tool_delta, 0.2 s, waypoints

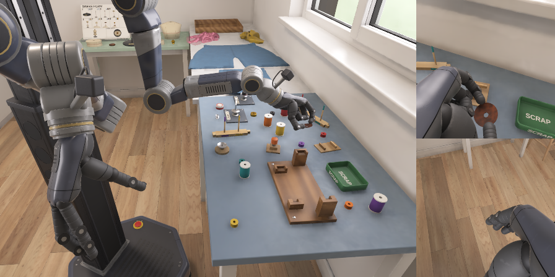R -146 337 278, 56 83 -3, -51 32 -80, 96, tips 15 -12 123, 21 106 124, 4 106 125, -13 107 122, -28 104 102. L 311 467 731, 43 74 -51, -76 0 -65, 16, tips 17 -24 107, 18 -67 108, 6 -44 66, -10 -42 59, -21 -41 53. Base. Camera 591, -1 57 82, 100 1 0

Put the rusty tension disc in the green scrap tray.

R499500499500500500500 L500500499500500500496t500499499i501504498m500500499r500500500l500500500 B538484498
